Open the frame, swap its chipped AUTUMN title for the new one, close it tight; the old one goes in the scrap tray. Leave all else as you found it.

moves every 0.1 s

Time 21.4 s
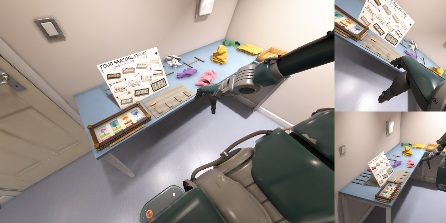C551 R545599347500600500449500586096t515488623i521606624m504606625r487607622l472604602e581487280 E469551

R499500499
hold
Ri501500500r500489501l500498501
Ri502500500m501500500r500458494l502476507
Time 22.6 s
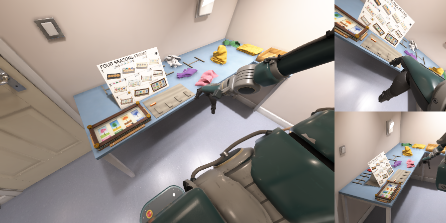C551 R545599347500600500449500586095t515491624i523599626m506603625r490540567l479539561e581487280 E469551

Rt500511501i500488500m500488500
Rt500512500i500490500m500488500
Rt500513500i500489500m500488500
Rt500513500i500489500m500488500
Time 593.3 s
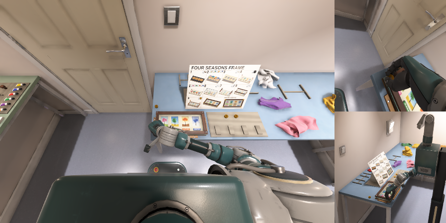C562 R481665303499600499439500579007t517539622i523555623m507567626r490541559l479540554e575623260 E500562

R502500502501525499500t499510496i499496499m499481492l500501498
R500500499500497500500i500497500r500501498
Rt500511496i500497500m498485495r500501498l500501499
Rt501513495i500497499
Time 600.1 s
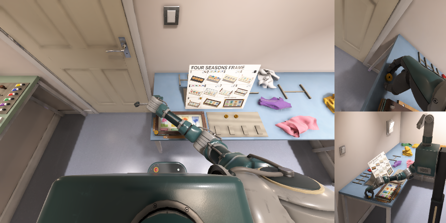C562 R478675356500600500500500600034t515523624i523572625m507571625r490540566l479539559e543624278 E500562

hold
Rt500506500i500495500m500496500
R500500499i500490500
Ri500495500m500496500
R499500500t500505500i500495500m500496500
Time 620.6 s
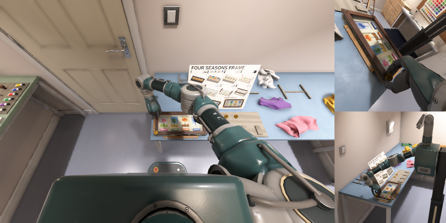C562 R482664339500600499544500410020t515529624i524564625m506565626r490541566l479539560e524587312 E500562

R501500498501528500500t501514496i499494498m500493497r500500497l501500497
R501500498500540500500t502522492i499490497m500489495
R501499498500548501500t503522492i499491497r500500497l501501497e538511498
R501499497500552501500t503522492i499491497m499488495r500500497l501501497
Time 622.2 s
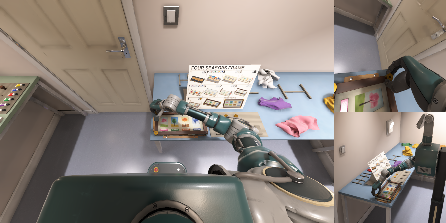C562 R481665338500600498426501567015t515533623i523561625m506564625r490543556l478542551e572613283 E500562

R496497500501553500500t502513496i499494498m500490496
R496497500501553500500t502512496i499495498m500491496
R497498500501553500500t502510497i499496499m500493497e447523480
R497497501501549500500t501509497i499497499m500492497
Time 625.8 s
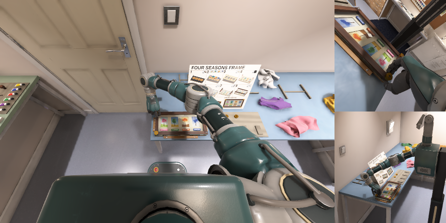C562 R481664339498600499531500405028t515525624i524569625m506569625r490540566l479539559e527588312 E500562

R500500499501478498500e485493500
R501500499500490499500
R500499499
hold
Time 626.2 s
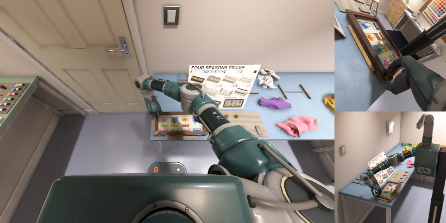C562 R481664339500600500550500413029t515525624i524569626m506569625r490540566l479539559e523586313 E500562

hold
Rt500504501i499499500m500496501
R500500499500501500500
R500500499500504500500t500505500i500499500m500495500
R500500499500508500500t500503499i500497499m500499499
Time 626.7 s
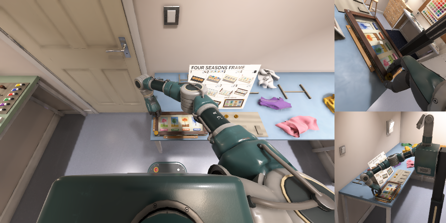C562 R481664339500600499548500412023t515529625i523568626m507567626r490540566l479539559e523586313 E500562

R500500499501518500500t501510497i500494499m500495498r500501498l500500499
R500500498501528500500t501517494i499490497m499491496r500500497l501500497
R501500498500540500500t502521492i499489497m499488495
R501500497500548501500r500500497l501501497e539510499
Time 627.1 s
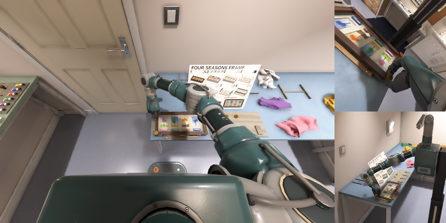C562 R482665339500600500508500400015t516534623i524563624m506566625r490540563l479539557e531589312 E500562

R501499497500551501500t501517494i499492498r500500497l501500497
R500499497500552501500t500514495i499494499m500490497
R499499496500553501500t501517494i499493498m500489496r500500497l500500498
R499499496500553501500t501520493i498492498m500488496l500500498e552512482
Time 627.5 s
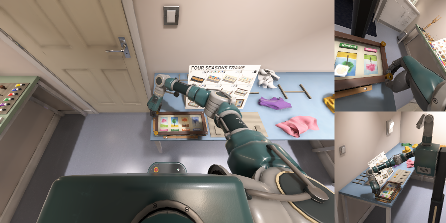C562 R482665338500600500436500423015t516533623i524562625m506565625r490540560l479539554e553595308 E500562

R499499497500552501500t502521492r500501497
R498499497500551501500t502520493l500501498
R497499497500548501500t501518494i499493498m499489496
R497499497500544501500t501516494i499495498m499490496r499501499e525511479
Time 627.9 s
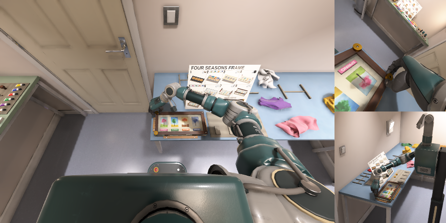C562 R482665338500600499402500481015t515533624i523562625m507565625r491541557l479540552e571599299 E500562

R497499498501542500500t501513496i500496499m499492497l500501499
R497499498501542500500t501511496i500497499m500493497r499501499
R497499498500542500500t501510497i500497499r500502499
R496498499500546500500i499498499l500501500
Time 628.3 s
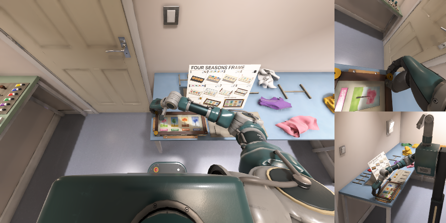C562 R481665337500600499413501550016t515533624i524562625m507566625r490542556l478541551e575606290 E500562

R496498499501551500500t502511497i499497499m499492497
R496498500501553500500t502513496i499496499m499491497
R497498501501553499500t502515495i499495498m499490496
R497498502501553499500
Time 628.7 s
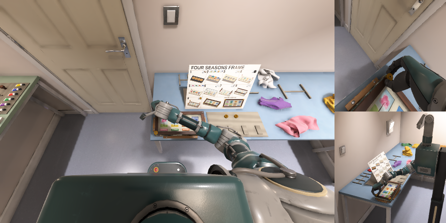C562 R480665338499600499472501596016t515533624i523562625m506566625r490543556l478542551e562621277 E500562

R498498502501551499500i499494498m500489496
R498498500501540499500t502516494
R498498500501526498500t502518494i499493499m500488496e469503498
R498497500500513498500
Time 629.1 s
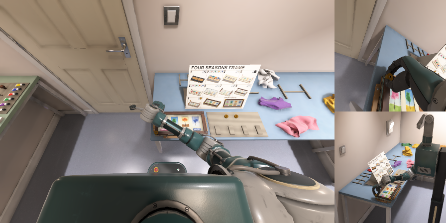C562 R480665338499600500531500595015t515533624i523562625m506566626r490543556l478542551e545627272 E500562

R499498499500505499500t502517494
R499498499t502513496i500496498m500491496
Rt501509497i500498499m500493497
Rt501505499i500499500m500496499
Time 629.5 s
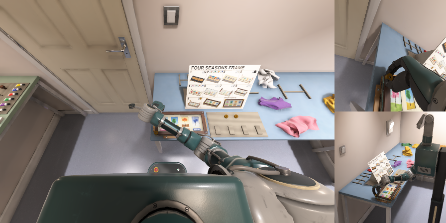C562 R480665338500600500535500594016t515533624i523562625m507565626r490543556l478542551e543627272 E500562

R499498499500498500500t500502499i500499500m500498499
R499498499500495500500t499500500i499500500m499500500
R499498498500486499500t500499500i499501500m500501500
R499499498500475499500t500499500i500502500m500502500
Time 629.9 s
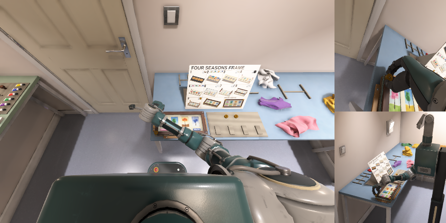C562 R480665338500600500525500597019t515531624i523563625m506567626r490543556l478542551e546627272 E500562

R500501498500462500500t500498500i500502500m500502500e542489510
R501501497500452500500t500495500i500504500m500504499r500499501l500499501
R502500497500447500500t500495500i500504500r500500503l500500503
R501500498500446500500m500500499r500499504l500499503
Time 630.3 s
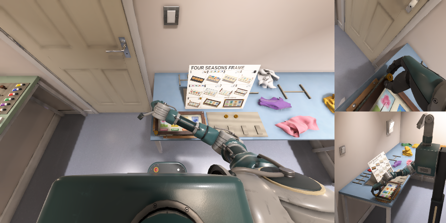C562 R480665338501600500460501592027t515527624i523567625m506571625r490542557l478541552e564620278 E500562

R501500498500448500500t500498500r500497505l501498506
R501500499500451500500i501501500r500498506l501499503
R501500499499454500500l500500503
R502500500499456500500r500501503l500500502
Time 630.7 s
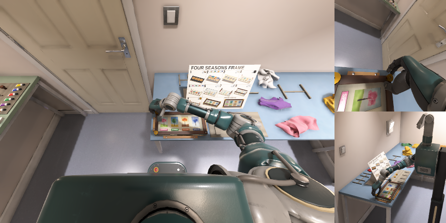C562 R481665337501600500408501540028t515525624i524569625m506569625r490540564l478540557e575605292 E500562

R502500501499457501500r500500502e494472529
R501500501500457501500
R500499501500457500500
R500500500499454500500l501499501
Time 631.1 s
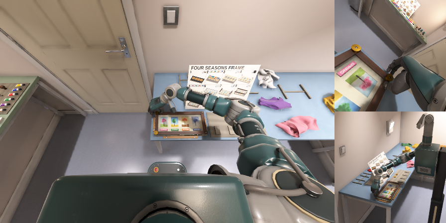C562 R482665338500600501401500485028t515525624i524569625m506569625r490540566l478540559e569597302 E500562

R500500501499449499500
R499500501500447499500
R499501500500446499500
R500501500500446499500
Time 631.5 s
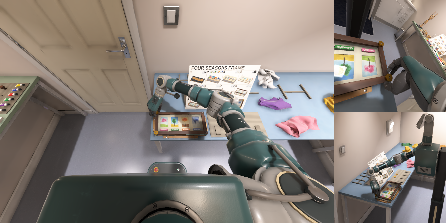C562 R482665339499600500447500415029t515525624i524569625m506569625r490540566l479539559e549593310 E500562

R500501501500446498500e442484511
R500501501500447498500i500499500
R499500501500448498500
R500500500501457498500
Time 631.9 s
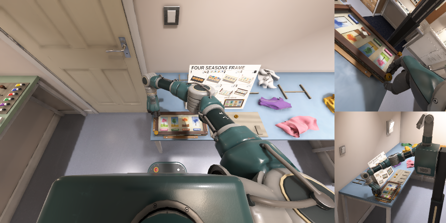C562 R482665339499600499523500403028t515525624i524569625m506569625r490540566l479539559e528587313 E500562

R500500500501470499500
R501500499500484499500
R500500499
hold
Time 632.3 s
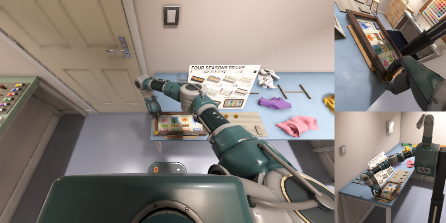C562 R481665339500600499550499413028t515525624i524568625m506569625r490540566l479539559e523586312 E500562

hold
R500500499501501500500t500503500i500496500m500496500
Rt500504500
R500500499500504500500i500495500m500496500
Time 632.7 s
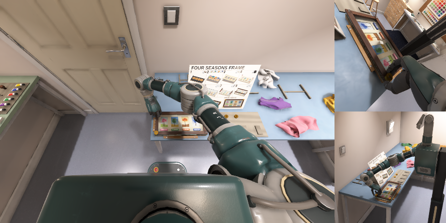C562 R481665339500600500549500413024t515528624i524567626m506566625r490540566l479539559e523586313 E500562

R500500499500508500500t500503500i500500499m500496500
R500500499500517500500t500504499i499496499m500498499e506500501
R500500499500528500500t501512496i499493498m500495498r500500497l500500498
R501500499501540500500t502521493i498489497m499491496
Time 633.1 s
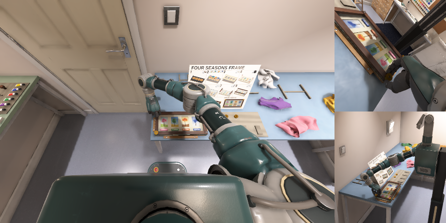C562 R482665339500600499525499403018t515531624i524564625m506565625r490540565l479539559e527587313 E500562

R501500498501548500500t502517494r500500497l501500497e542510498
R501500497500552501500t503518494m500490496r500500497l501501497
R501500496500553501500t504519493i499491497m500490496r500500497e554513491
R500499496500553501500t504521492i499490497m500489496r500500497l500500498e555512487
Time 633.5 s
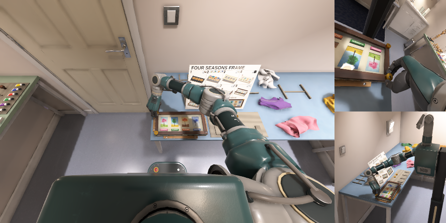C562 R482665339501600500452500412016t514532623i523562624m506564624r490540561l479540555e547592311 E500562

R500499496500552501500m500488496r500500497l500500498e554512482
R499499496500552501500e550511479
R499499496501552501500i498490497r500501497l500501498e544507479
R498499496501547501500e535506480
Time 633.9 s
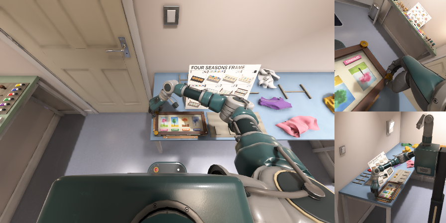C562 R482665338501600500404501472015t514533623i524562625m506564625r490540558l479540553e568596303 E500562

R498499496500541501500e524509481
R498499496500539501500t504519493i498490497m499489495r499501499l500501499e517511482
R497499496500539500500t504518494i498491497e511514481
R497499496500540500500t504516495m500490496r499501499l500501499e503522477
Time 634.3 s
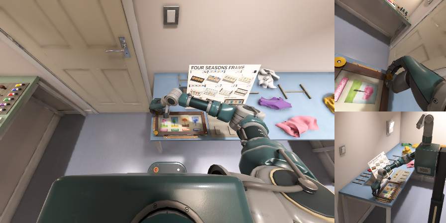C562 R482665338500600499403500525015t514533623i524562625m506564625r490541557l478541552e576601295 E500562

R496498497501544500500r500502499
R496498497501549500500i499492497
R496498498501552501500t505516495m500491496
R496498499501553500500t505515495e461534474
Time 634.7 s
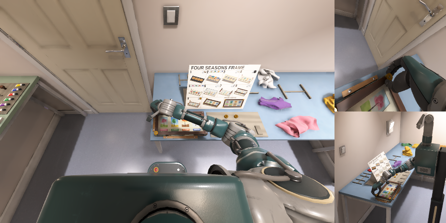C562 R481665338499600499449501586016t514532623i524562625m506564625r490543556l478542551e569615282 E500562

R496498500501553500500t505516495e452528481
R496498500501552500500t504517494i498491497m500490496e447522485
R496498500500543499500t504520493i498490497m500489496e452515490
R496498500500531499500e464508495
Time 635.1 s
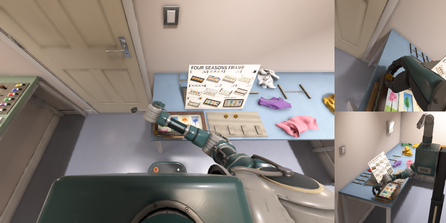C562 R481665338499600499520501598016t515532624i523562625m506564625r490543556l478542551e550625275 E500562

R497497500501517499500m499489495
R498498499501506499500t505519493i499491497m499489495
Rt506517494i499493498m499490496
Rt504515495i499493498m500492497
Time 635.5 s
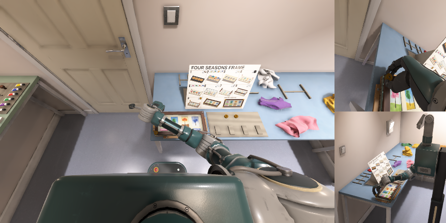C562 R481665338500600500534500594015t515532624i524562625m506564625r490543556l478542551e545626274 E500562

R498498499500500500500
Rt503513496
Rt502509498i499495499m500495498
R498498499500498500500t501503499i500499499m500498499
R498498499500493500500t500499500i500501500m500501500
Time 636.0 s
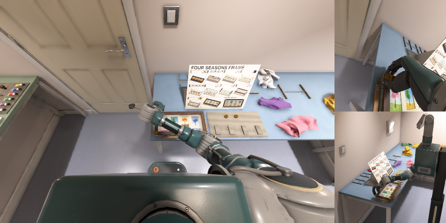C562 R480665338500600500534501594017t516531624i524562625m506564625r490543556l478542551e545626274 E500562

R498498499501484500500i500501500m500501500
R499498498501474500500t500499500i500502500m500502500
R500500498500461499500t500498500i500503500m500502500
R501500498500451499500t500497500i500504500m500503500e549478517
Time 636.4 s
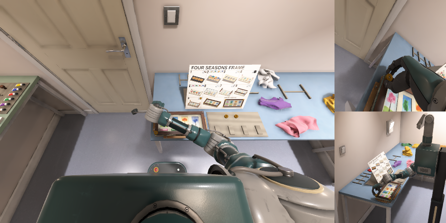C562 R480665338500600500495500600021t516530624i524565625m506567625r490543556l478542551e556623277 E500562

R502500497500447499500t500497500
R502500498500447500500i500502500m500501500r500499502l500499501
R501501498499449500500t500498500r500498504l501498503
R501501499499451500500i500501500r500497505l501498505
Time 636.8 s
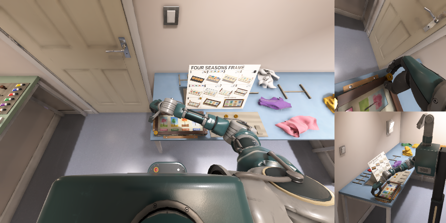C562 R481665337501600500426501567026t515527624i524568625m506569625r490542558l478541552e573610287 E500562

R501500500500455501500t500498500r500499506l500499503
R502499500500459501500m501500500
R502500500499460500500r500501503l500500502
R501500501499460499500r500500502
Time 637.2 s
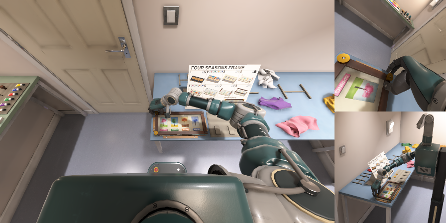C562 R481665338500600500402500517028t515525624i524568625m506569625r490541563l478540555e574597299 E500562

R500500501500459500500
R500500500500455500500t499500501r500499501l500500502
R500500500499451500500e459493521
R499501501499448499500t499499501
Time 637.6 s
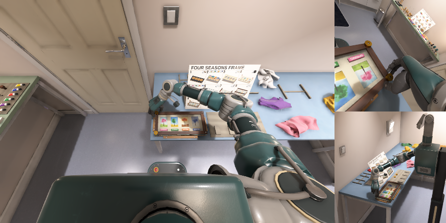C562 R482665338500600500416500446028t516526624i524568625m507569625r490540565l478539558e562594307 E500562

R499501501500446499500l501500501
R499501500500446499500t499499500
R500501500500446499500e442486510
R500501501501446498500
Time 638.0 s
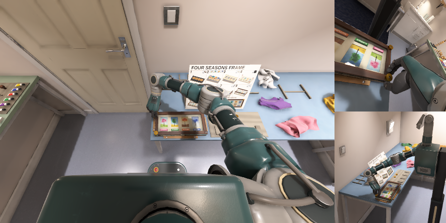C562 R482665339498600500481499402029t515525625i524568625m507569625r490540565l479539559e539589313 E500562

R500501501501447498500
R500501500500455498500i500501501
R500501500501468498500
R500500500501482499500
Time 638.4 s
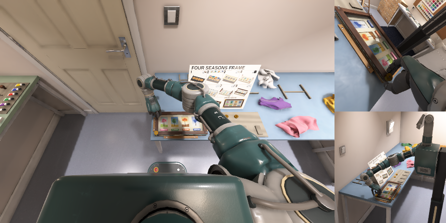C562 R482665339499600499544500410029t515525625i524569626m506568625r490540565l479539559e524586313 E500562

Ri500499500
R501500499501498499500m500502501
hold
R500500499500500500500t500502500i500497500m500501501r500500501
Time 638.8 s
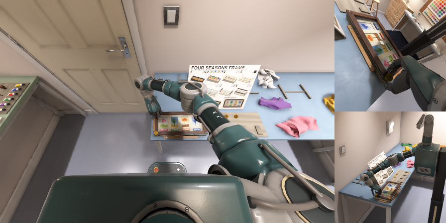C562 R482665339500600500550500413028t515525625i524569626m506568625r490540565l479539559e523585313 E500562

R500500499500501500500t500506500i500494500m500496501
Ri500498499m500495500
R500501499500503500500t500503499i500496499m500499500
R500501500500505500500t501509497i499493498m500497498r500500498l500500499
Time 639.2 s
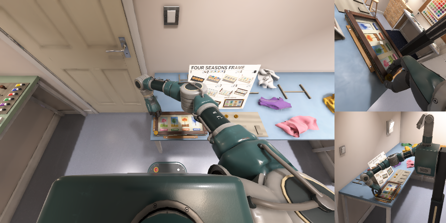C562 R482665339500600499548499412022t515529625i524567626m506565625r490540566l479539559e523586313 E500562

R500501500501513500500t502516494i498489497m499494497r500500497l500500497e504499501
R500500499501524500500t503522492i498486496m499490496
R501500498501536500500r500500497
R501500498500546501500t501521492i499488496m500489496r500500497l501501498
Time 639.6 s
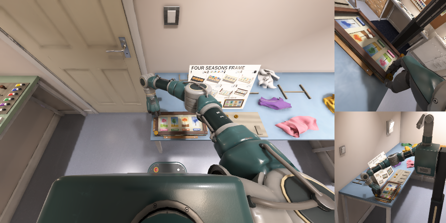C562 R482665339500600500516500401015t516533623i524562625m506565624r490540563l479539557e529587313 E500562

R501500497500551501500m500488496l501501498e547510498
R500499497500552501500i498492498r500500497l501501498
R498499497500552501500t505521492i498495498m500488496l500500498
R498500497501553500500m500487495r500501497l500500498e554511485
